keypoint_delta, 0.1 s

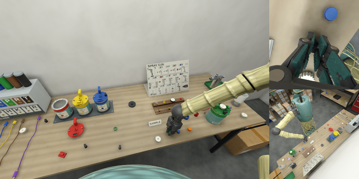R 255 784 400, 0 100 -1, 34 -1 -94, 11. Base. Camera 817, 0 68 73, 100 0 0

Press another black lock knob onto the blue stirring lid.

R500472500502501492496501513
